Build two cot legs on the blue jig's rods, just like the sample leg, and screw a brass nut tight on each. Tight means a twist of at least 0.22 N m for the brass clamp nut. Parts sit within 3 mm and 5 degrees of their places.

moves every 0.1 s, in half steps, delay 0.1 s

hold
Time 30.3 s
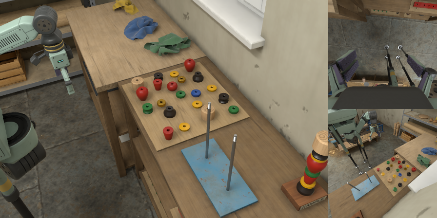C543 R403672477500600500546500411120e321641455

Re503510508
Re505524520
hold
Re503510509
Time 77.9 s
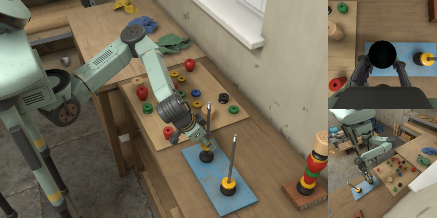C543 R525716438548585520538500408042e465654510

R500528500
R500512500
hold
hold
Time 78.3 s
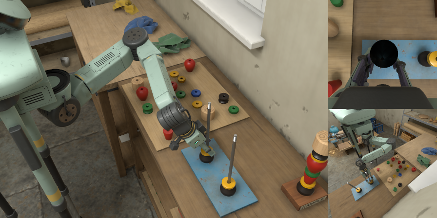C543 R525720438548585520538500408042e466655510

R500500500500500500513
hold
hold
hold
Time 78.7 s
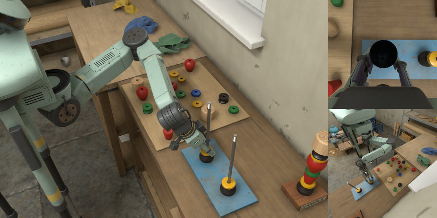C543 R525720438548585520538500408049e466655510

hold
hold
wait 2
R488488496
R473476490
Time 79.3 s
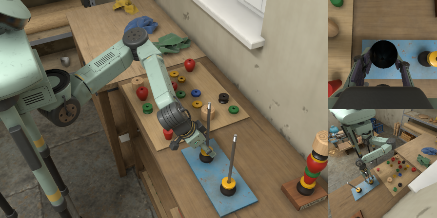C543 R525719438548585520538500408056e466655510

R457460487
R446452491500500500497
R444462522
R453480559
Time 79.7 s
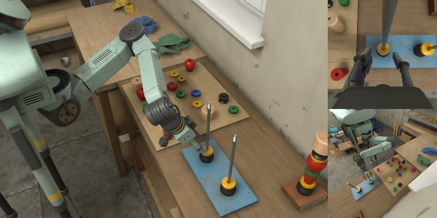C543 R514710437549585520538500408053e462649512

R456492587e417508578
R458496597499500503500e401516581
R459496601e387518578
R458496604e375518571
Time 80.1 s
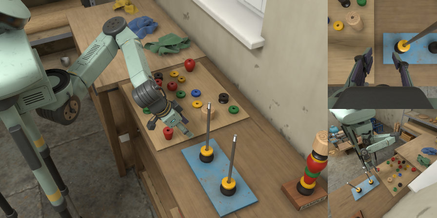C543 R505709454548585519538500407053e447651525

R457498600e372522558
R457496602e366526547
R457496602
R458496604501498502500
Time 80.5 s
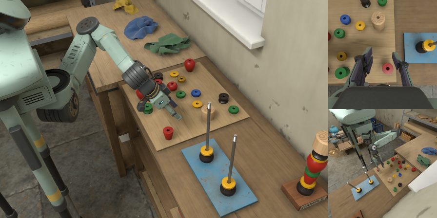C543 R494708479548585519538500407053e410658539

R457498602
R457498602501500502500
R456498604e373538487
R457496602e387542480
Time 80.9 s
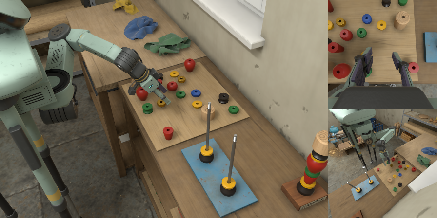C543 R486707498547586519538500407053e387663540

R459496601
R459496601
R457496600501498502500
R458498599
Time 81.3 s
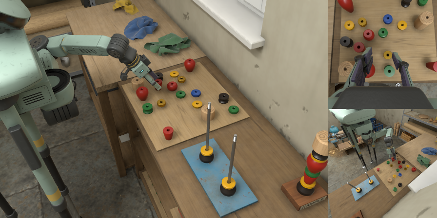C543 R476706520547586519538500408053e364671534

R470508589501500502500
R482520576
R498528549
R509530525
